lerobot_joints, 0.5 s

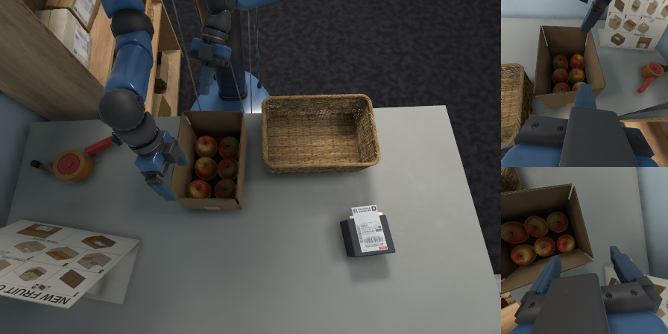R joints -12 24 92 7 -94 -70, 631 -75 259, 34 19 -92, 94 -14 32, 94. L joints -52 -22 130 -29 -61 35, 379 -13 256, 76 -28 -58, -34 -94 0, 0. Torso joints 790. Base. Camera 803 123 879, -30 -2 -95, 2 100 -3
{"right_j1.pos": -11.7, "right_j2.pos": 24.4, "right_j3.pos": 91.6, "right_j4.pos": 6.7, "right_j5.pos": -93.9, "right_j6.pos": -70.1, "right_grip.pos": 100, "left_j1.pos": -52.3, "left_j2.pos": -22.4, "left_j3.pos": 130.1, "left_j4.pos": -29.5, "left_j5.pos": -61.4, "left_j6.pos": 35.5, "left_grip.pos": 0, "t1.pos": 790.2, "forward.pos": 0.0, "left.pos": 0.0, "turn_left.pos": 0.0}

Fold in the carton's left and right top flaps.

{"right_j1.pos": -12.2, "right_j2.pos": 24.7, "right_j3.pos": 91.0, "right_j4.pos": 6.3, "right_j5.pos": -93.8, "right_j6.pos": -69.8, "right_grip.pos": 100, "left_j1.pos": -51.3, "left_j2.pos": -22.8, "left_j3.pos": 130.3, "left_j4.pos": -28.7, "left_j5.pos": -60.6, "left_j6.pos": 34.8, "left_grip.pos": 1, "t1.pos": 790.2, "forward.pos": 4.9, "left.pos": 28.9, "turn_left.pos": 0.0}
